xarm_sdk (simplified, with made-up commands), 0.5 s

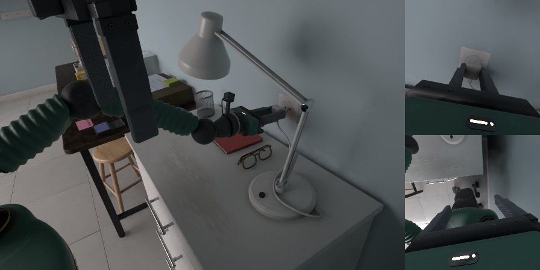R 353 -145 399, 0 0 -100, 0 -100 0, 110. L 860 51 131, 98 -13 -12, -13 -99 0, 35. Base. Camera 289 -412 508, 45 73 -52, 80 -58 -12
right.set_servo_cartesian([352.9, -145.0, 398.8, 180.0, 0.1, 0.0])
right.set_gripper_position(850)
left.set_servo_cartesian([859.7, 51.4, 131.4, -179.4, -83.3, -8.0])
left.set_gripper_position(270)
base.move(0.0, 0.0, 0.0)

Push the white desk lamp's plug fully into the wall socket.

right.set_servo_cartesian([352.5, -144.9, 398.9, 180.0, 0.2, 0.0])
left.set_servo_cartesian([872.1, 48.4, 131.6, -180.6, -83.3, -6.9])
left.set_gripper_position(0)
base.move(0.1, 0.0, 0.0)
